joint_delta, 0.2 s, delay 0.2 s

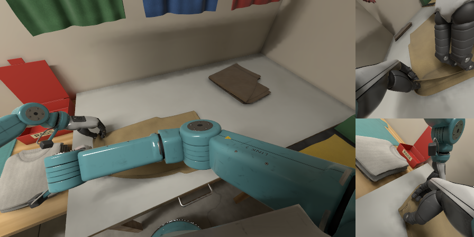R joints 66 -21 -90 76 24 -85 76, 381 228 890, 0 0 -100, 94 35 0, 45, tips 15 16 125, 21 77 126, 4 77 125. L joints 66 51 -73 82 99 -51 -47, 527 244 862, 0 0 -100, -42 91 0, 0, tips 17 -49 123, 22 -63 125, 5 -54 125. Torso joints 318. Base. Head -12 50. Camera 140 -16 1369, 63 -13 -77, -21 -98 0

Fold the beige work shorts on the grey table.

R490481505480479451552499t500500500i500500500m500499500 L500500500499500500500501t503470483i498520492m500512493 B500500500 E500500
